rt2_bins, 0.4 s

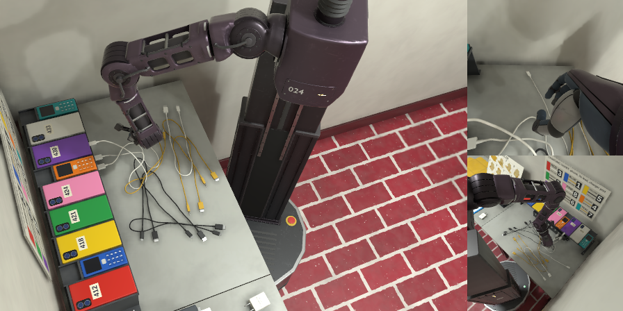R 32 -459 105, -3 -42 -91, -100 9 -1, 13, tips 14 22 90, 14 57 91, 5 37 62, -8 34 55, -18 33 50. Base. Camera 910 -199 1450, -54 4 -84, -12 98 12

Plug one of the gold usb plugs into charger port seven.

0 119 145 122 129 128 72 214 128 128 128 128 128 128 128 128 128 128 128 128 128 128 128 128 128 128
